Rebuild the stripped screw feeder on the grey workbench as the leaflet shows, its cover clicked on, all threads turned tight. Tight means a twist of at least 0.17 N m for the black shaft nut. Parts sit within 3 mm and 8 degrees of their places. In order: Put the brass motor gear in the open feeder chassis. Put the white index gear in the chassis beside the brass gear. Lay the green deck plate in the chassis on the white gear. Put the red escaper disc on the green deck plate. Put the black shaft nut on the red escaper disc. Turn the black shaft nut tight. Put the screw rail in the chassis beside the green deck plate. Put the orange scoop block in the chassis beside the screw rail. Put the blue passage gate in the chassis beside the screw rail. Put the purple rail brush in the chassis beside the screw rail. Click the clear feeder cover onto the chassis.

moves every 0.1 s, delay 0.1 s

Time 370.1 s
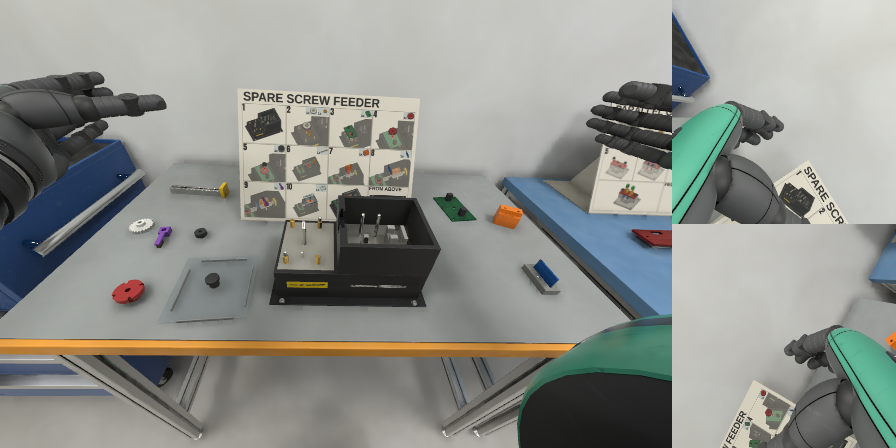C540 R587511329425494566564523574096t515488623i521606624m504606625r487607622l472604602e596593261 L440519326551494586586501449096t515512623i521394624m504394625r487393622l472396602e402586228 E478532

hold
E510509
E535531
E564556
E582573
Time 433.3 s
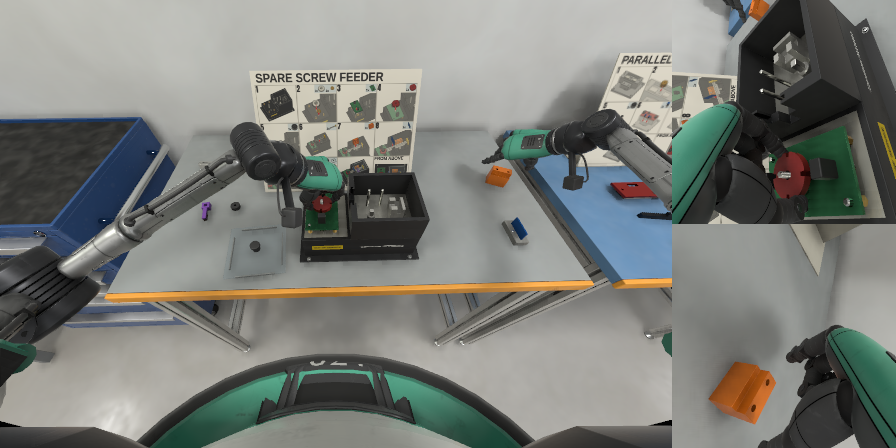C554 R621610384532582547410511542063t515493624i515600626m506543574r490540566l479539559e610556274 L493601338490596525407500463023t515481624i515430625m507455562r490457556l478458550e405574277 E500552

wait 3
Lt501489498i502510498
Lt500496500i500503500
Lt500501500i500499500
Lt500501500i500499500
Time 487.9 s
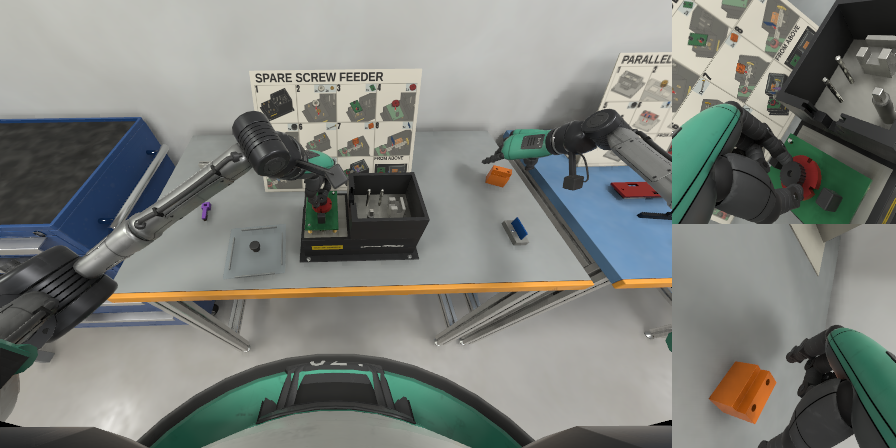C554 R621610384532582547410511542063t515493624i515600626m506543574r490540566l479539559e610555274 L492596338500600501451501413009t514471625i517437626m506456573r490458564l479460558e409576278 E500552

Lt496487498i504513497
Lt497486498i502514497
hold
Lt496498500i503503500
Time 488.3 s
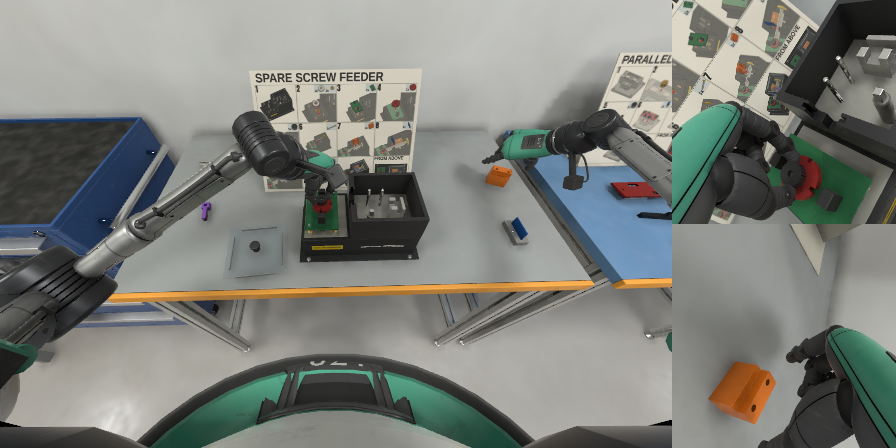C554 R621610384532582547410511542063t515493624i515600626m506543574r490540566l479539559e610555274 L492596338500600501451501413004t505467625i526440626m506456573r490458564l479460558e409576278 E500552

Lt495501500i504501499
Lt495503500i505499499
Lt498505500i501497499
Lt505507500i494493500
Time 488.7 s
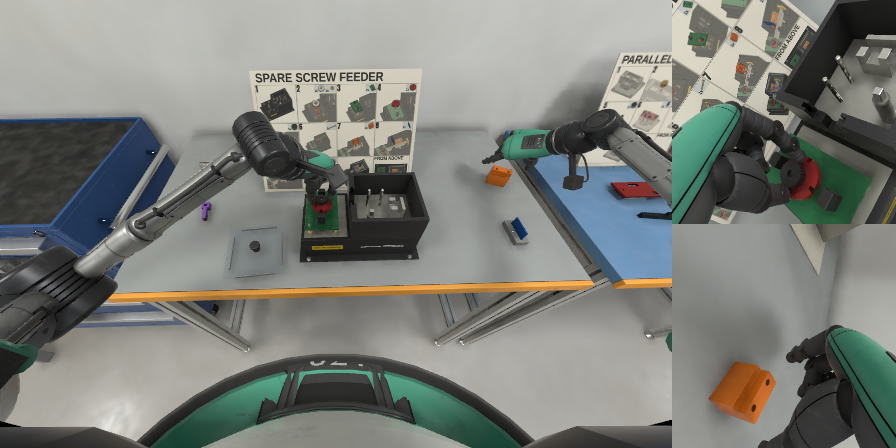C554 R621610384532582547410511542063t515493624i515600626m506543574r490540566l479539559e611555274 L492596337500600501451501413003t499466625i531441626m506456573r490458564l479460558e409576278 E500552

Lt513508500i487492500
Lt516507500i485494500
Lt512502500i490499500
Lt506495499i496506499
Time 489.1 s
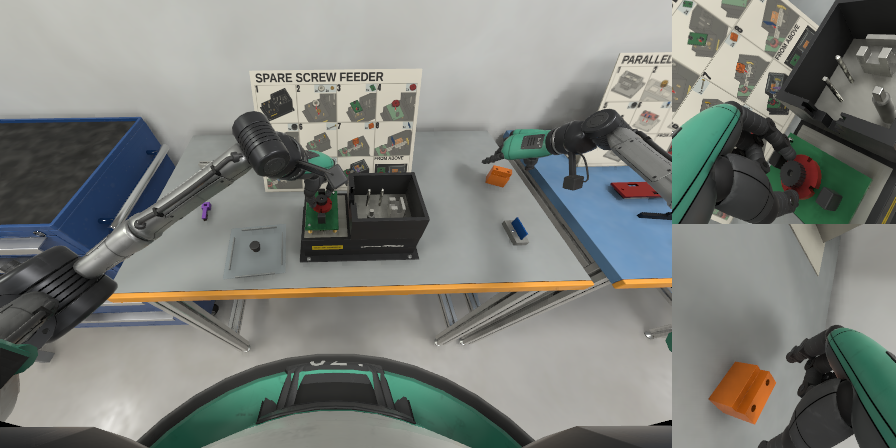C554 R621610384532582547410511542063t515493624i515600626m506543574r490540566l479539559e611555274 L492596337500600501451501413015t510474625i519433626m506456573r490458564l479460558e409576278 E500552

Lt502489498i500512498
Lt501487498i502513498
Lt498490498
Lt497490498
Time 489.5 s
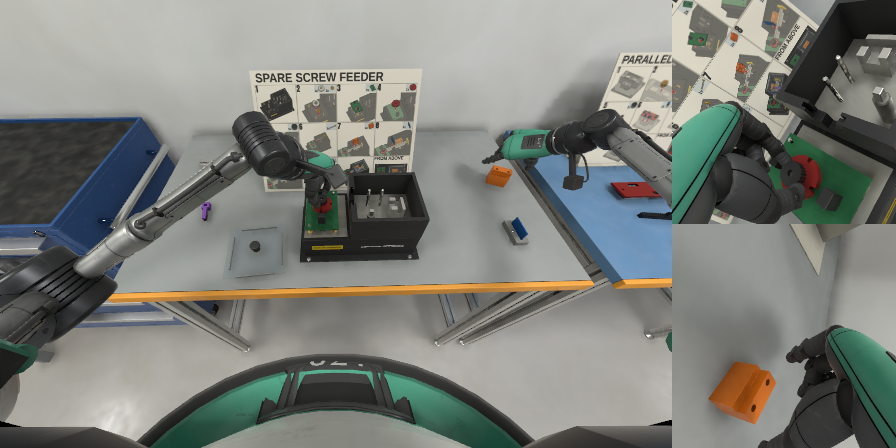C554 R621610384532582547410511542063t515493624i515600626m506543574r490540566l479539559e611555274 L492596337500600501451501413009t516471624i515437626m506456573r490458564l479460558e409576278 E500552

Lt496490498i503511497
Lt495489497i504511496
Lt495488497i505512496
Lt496487498i505512497
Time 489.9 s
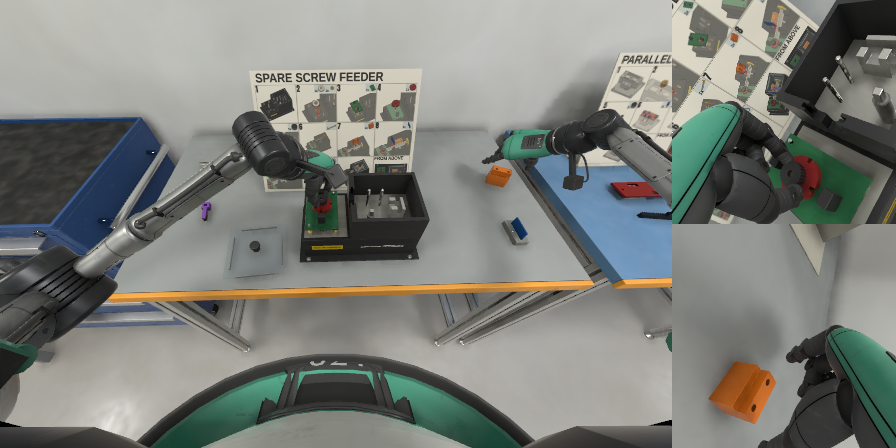C554 R621610384532582547410511542063t515493624i515600626m506543574r490540566l479539559e610555274 L492596337500600501451501413008t511470625i519437626m506456573r490458564l479460558e409576278 E500552

Lt497486498i503513497
Li501513497
Lt500487498i499513496
Lt495500500i503502499
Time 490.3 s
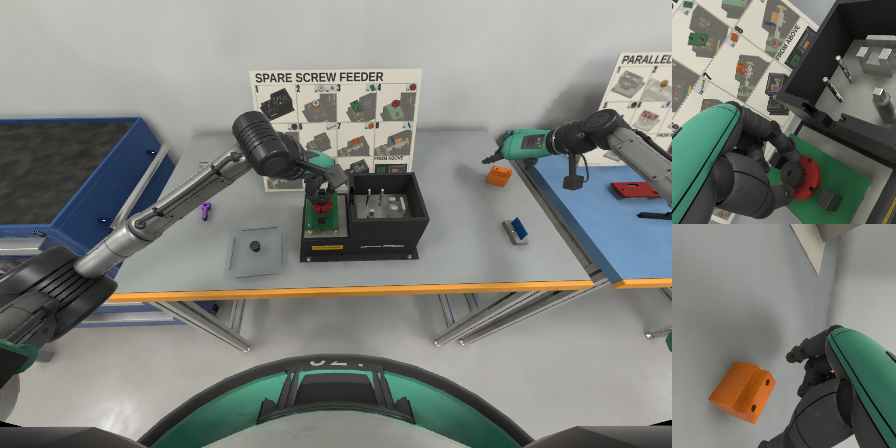C554 R621610384532582547410511542063t515493624i515600626m506543574r490540566l479539559e611555274 L492596338500600501451501413003t504466624i526440626m506456573r490458564l479460558e409576278 E500552

Lt494503500i505499499
Lt496505500i503498500
Lt502507500i497494500
Lt510508500i490492500
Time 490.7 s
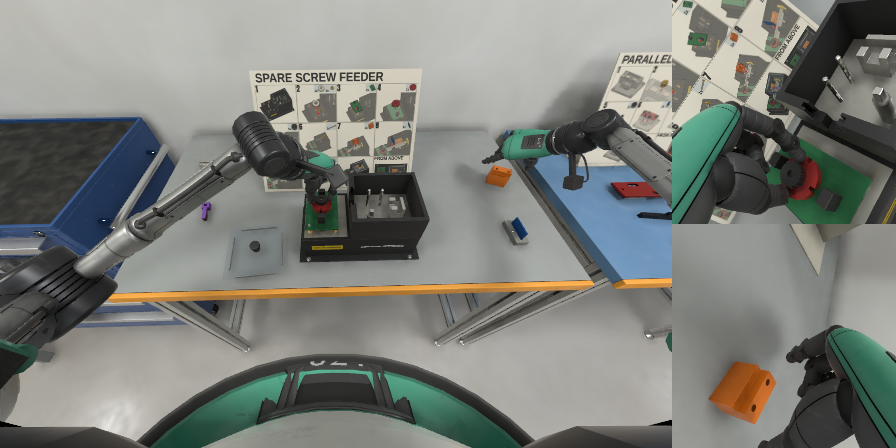C554 R621610384532582547410511542063t515493624i515600626m506543574r490540566l479539559e611555274 L492596337500600501451501413004t499467624i531440625m506456573r490458564l479460558e409576278 E500552

Lt516508500i485493500
Lt514504500i488497500
L500500500t508498500i493503500
Lt503491499i499510499
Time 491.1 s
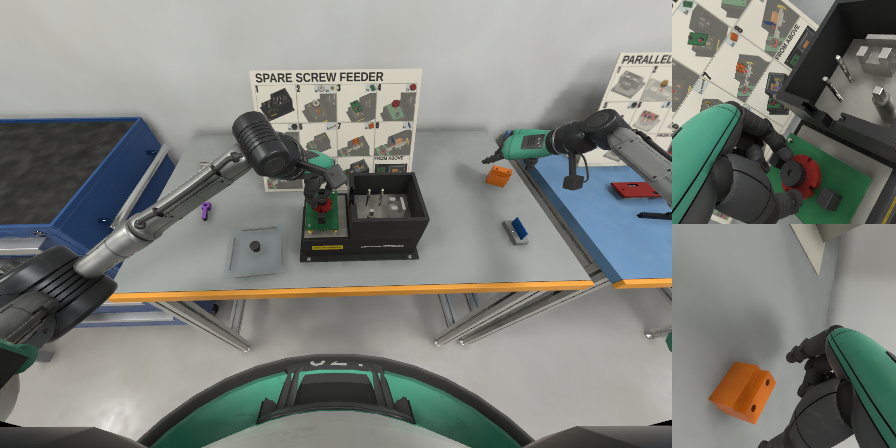C554 R621610384532582547410511542063t515493624i515600626m506543574r490540566l479539559e611555274 L492596337500600501451501413016t513475625i517432626m506456573r490458564l479460558e409576278 E500552

Lt501487498i501513498
Lt498489498i502511498
Li502511497
Lt497490498i503511497
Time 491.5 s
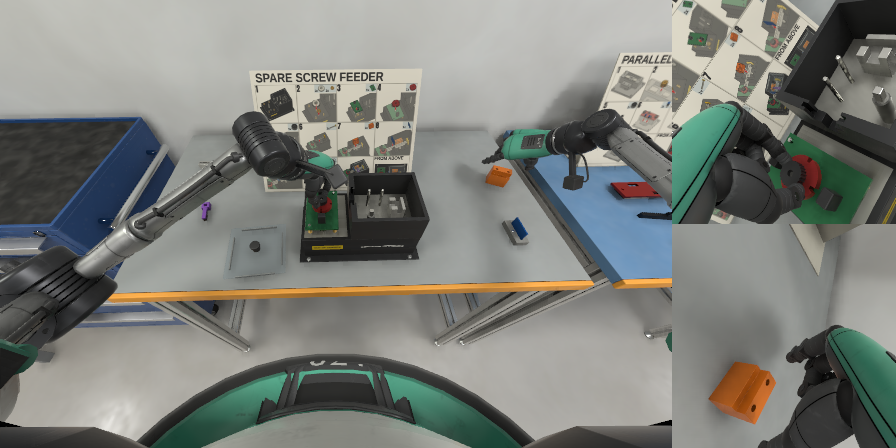C554 R621610384532582547410511542063t515493624i515600626m506543574r490540566l479539559e611555274 L492596338500600501451501413009t515471625i516437626m506456573r490458564l479460558e409576278 E500552

Lt496489498i504511497
Lt495488498i505512497
Lt495487497i504512496
Lt497487498i504513497
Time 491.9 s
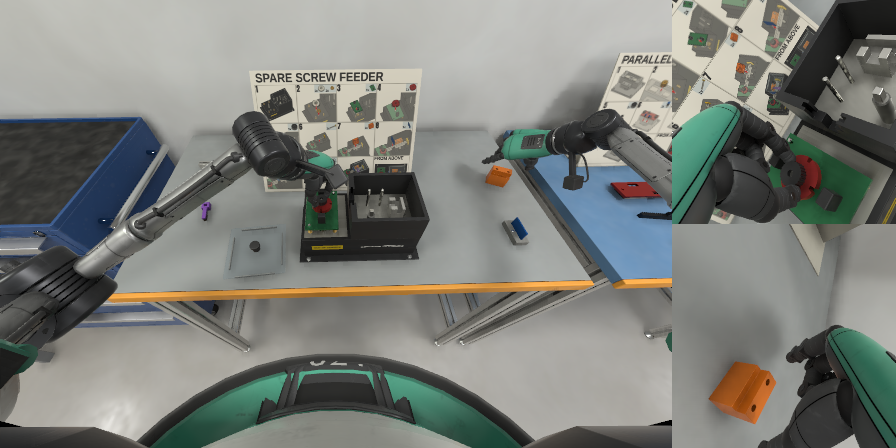C554 R621610384532582547410511542063t515493624i515600626m506543574r490540566l479539559e611555274 L492596338500600501451501413007t510469625i521437626m506456573r490458564l479460558e409576278 E500552

Lt498487498i502514496
hold
Lt496499500i503503500
Lt495502500i504500500
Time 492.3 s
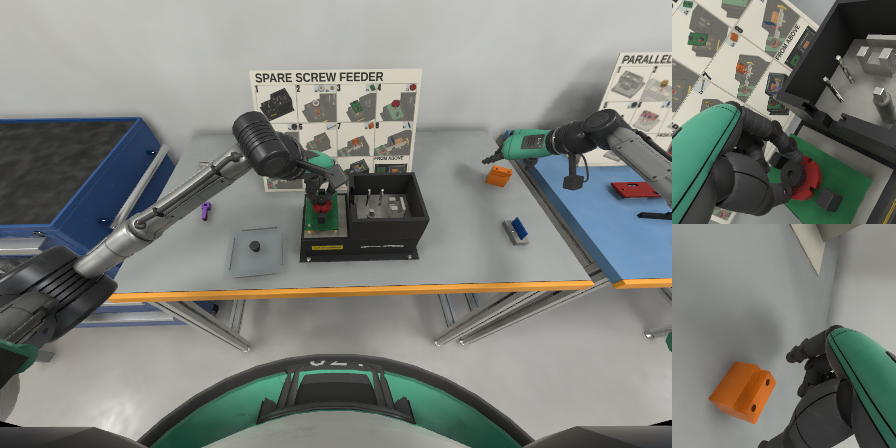C554 R621610384532582547410511542063t515493624i515600626m506543574r490540566l479539559e611555274 L492596338500600501451501413001t503464624i528441626m506456573r490458564l479460558e409576278 E500552

Lt495503500
Lt500506500i500496499
Lt508508500i493493500
Lt514509500i486492500
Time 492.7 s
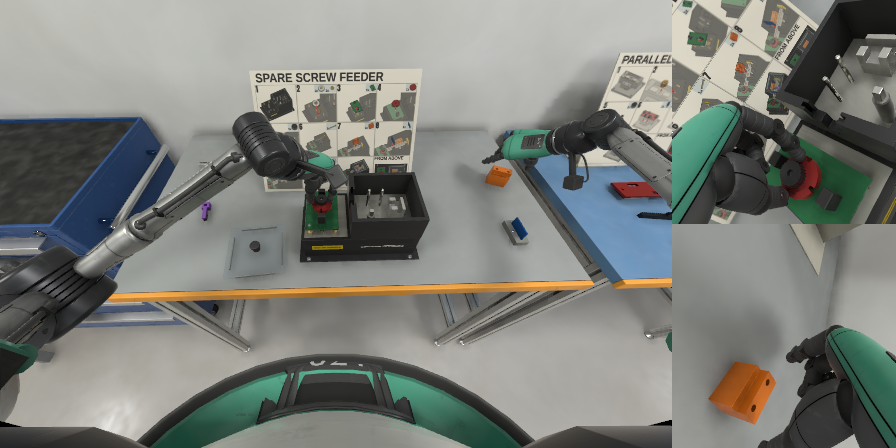C554 R621610384532582547410511542063t515493624i515600626m506543574r490540566l479539559e611555274 L492596337500600501451501413006t499469624i530439626m506456573r490458564l479460558e409576278 E500552

Lt515506500i485495500
Lt510500499i491500499
Lt505493499i497507499
Lt502488498i501512498
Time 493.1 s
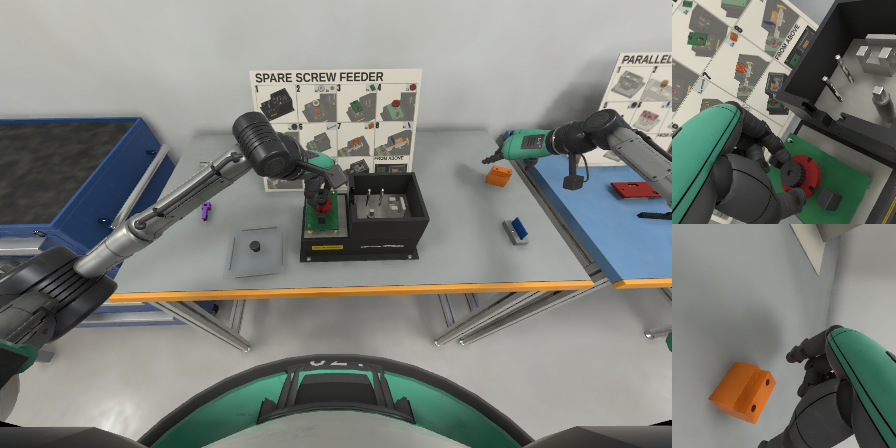C554 R621610384532582547410511542063t515493624i515600626m506543574r490540566l479539559e611555274 L492596337500600501451501413013t516473624i515434625m506456573r490458564l479460558e409576278 E500552

Lt498489498i501512498
Lt498490498
Lt497490498i502511497
Lt497490498i504511497
Lt496489498i505512497
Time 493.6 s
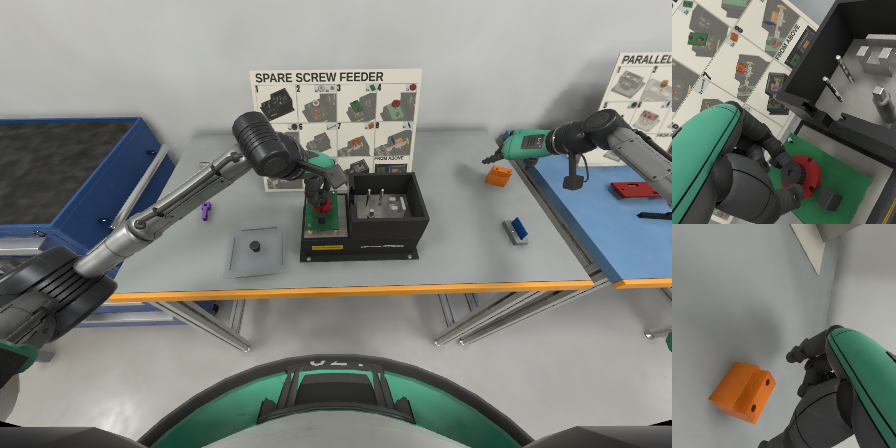C554 R621610384532582547410511542063t515493624i515600626m506543574r490540566l479539559e611555274 L492596338500600501451501413009t514471624i515437626m506456573r490458564l479460558e409576278 E500552

Lt496488498i506512497
Lt497487498i505513497
Lt498487499i503513497
Lt500487499i501513497
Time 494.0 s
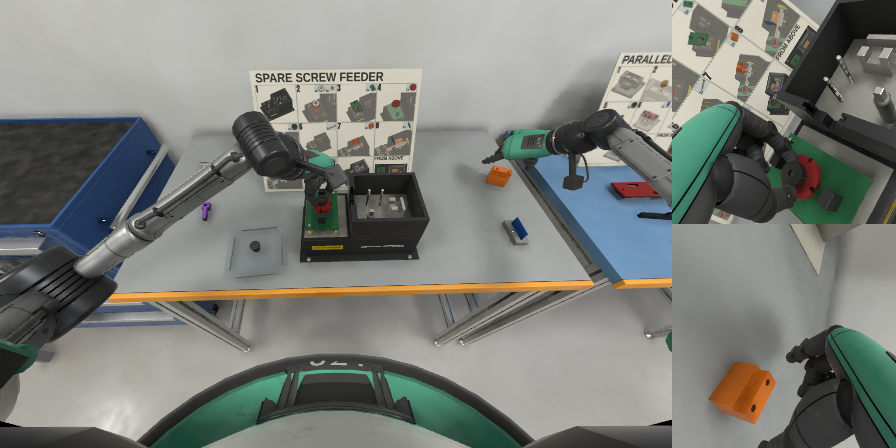C554 R621610384532582547410511542063t515493624i515600626m506543574r490540566l479539559e611555274 L492596338500600501451501413005t506468624i524438626m506456573r490458564l479460558e409576278 E500552

Lt497499500i503504499
Lt496502500i503501499
Lt496504500i504499499
Lt498505500i501497500
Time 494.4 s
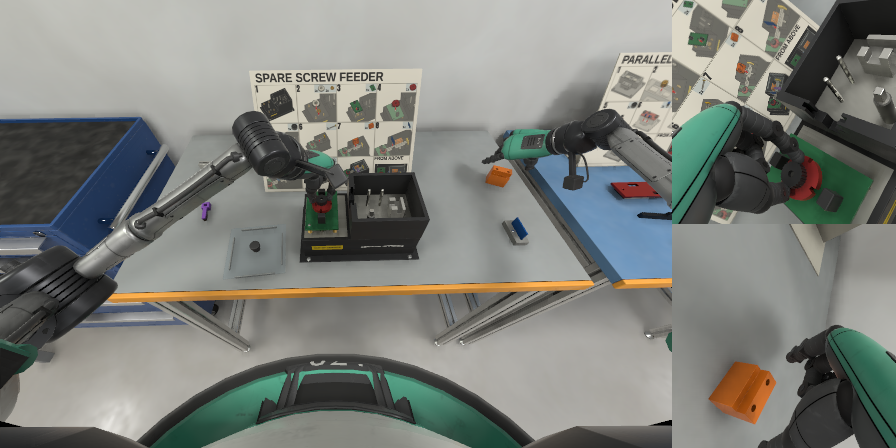C554 R621610384532582547410511542063t515493624i515600626m506543574r490540566l479539559e611555274 L492596338500600501451501413002t500465624i530441626m506456573r490458564l479460558e409576278 E500552

Lt504507500i496494500
Lt512508500i489492500
Lt516507500i485494500
Lt513503500i489498500
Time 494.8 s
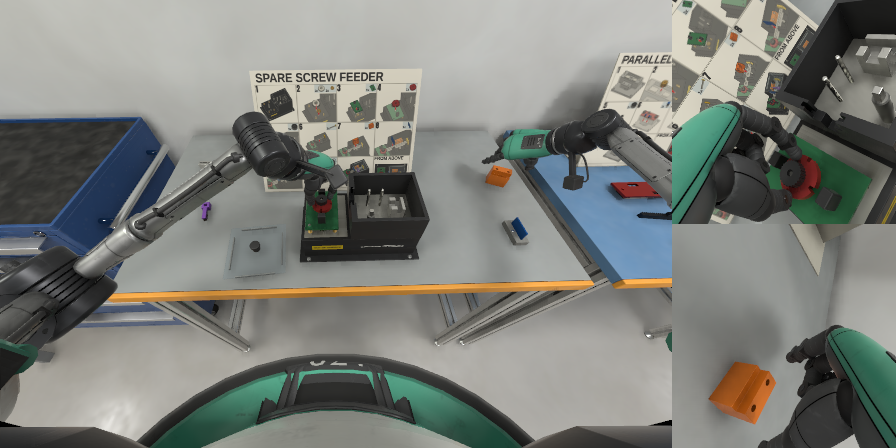C554 R621610384532582547410511542063t515493624i515600626m506543574r490540566l479539559e611555274 L492596337500600501451501413011t504472625i526435626m506456573r490458564l479460558e409576278 E500552

Lt507497499i495505499
Lt502490498i499511498
Lt501487498i501513498
Lt498489498
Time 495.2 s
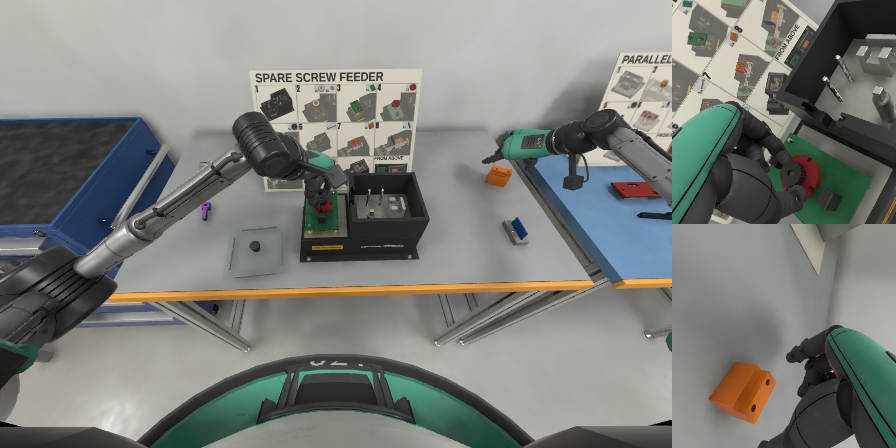C554 R621610384532582547410511542063t515493624i515600626m506543574r490540566l479539559e611555274 L492596337500600501451501413011t516472624i515436625m506456573r490458564l479460558e409576278 E500552

Lt497490498i502510498
Lt496489498i503511497
Lt496489498i505511497
Lt496488498i505512497
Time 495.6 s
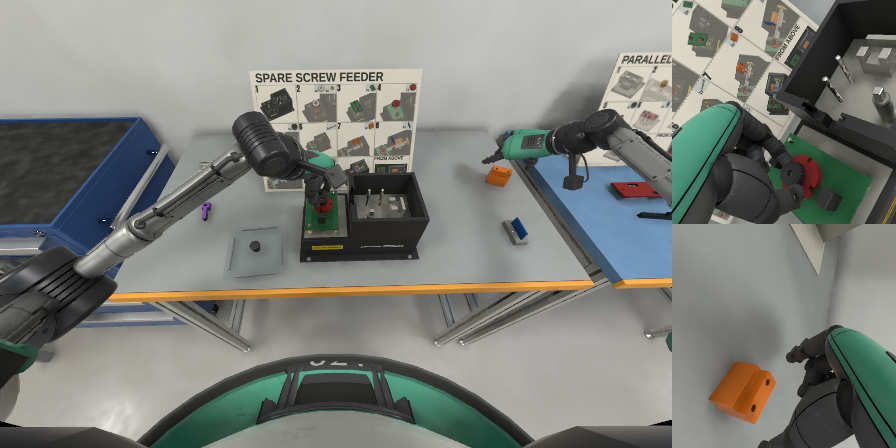C554 R621610384532582547410511542063t515493624i515600626m506543574r490540566l479539559e611555274 L492596338500600501451501413010t514471624i516437626m506456573r490458564l479460558e409576278 E500552

Lt497487498i505512497
Lt497486498i503513497
Lt499486498
Lt500487498i499513496
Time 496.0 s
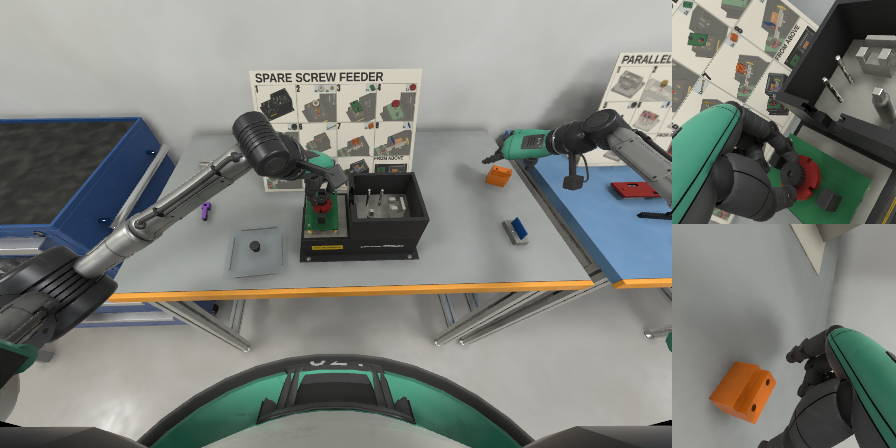C554 R621610384532582547410511542063t515493624i515600626m506543574r490540566l479539559e610555274 L492596337500600501451501413005t506468625i525440626m506456573r490458564l479460558e409576278 E500552

Lt496499500i503502500
Lt494502500i505499500
Lt495503500i504498500
Lt501506500i499495500
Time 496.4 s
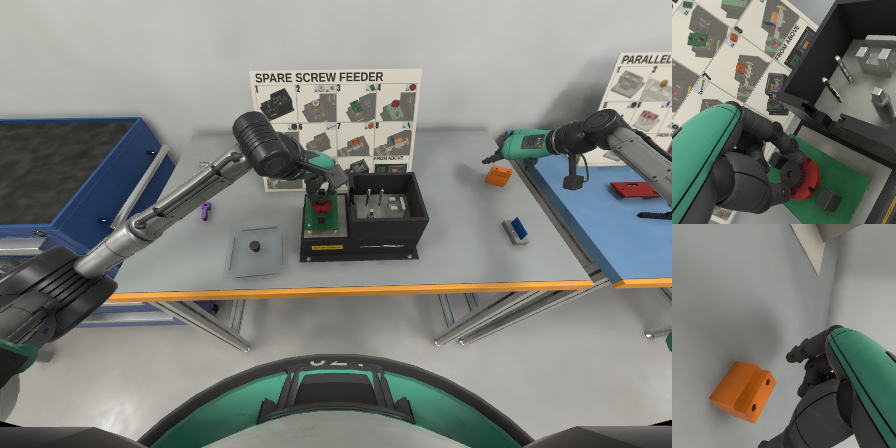C554 R621610384532582547410511542063t515493624i515600626m506543574r490540566l479539559e610555274 L492596338500600501451501413002t500466625i529441626m506456573r490458564l479460558e409576278 E500552

Lt509508500i491492500
Lt515508500i485492500
Lt515506500i487495500
Lt509499499i492502499
